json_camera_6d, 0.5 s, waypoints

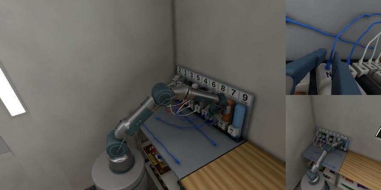R 464 190 1181, -1 62 78, -42 -72 56, 21. Base. Camera 867, -13 -87 -48
{"arm": {"position": [0.464, 0.190, 1.181], "rotation": [-0.908, 0.319, -0.270, -0.418, -0.715, 0.561], "gripper": 0.021}, "base": [0.000, 0.000, 0.000]}

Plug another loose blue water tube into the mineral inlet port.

{"arm": {"position": [0.429, 0.155, 1.110], "rotation": [-0.986, 0.166, 0.018, -0.118, -0.768, 0.630], "gripper": 0.021}, "base": [0.000, 0.000, 0.000]}
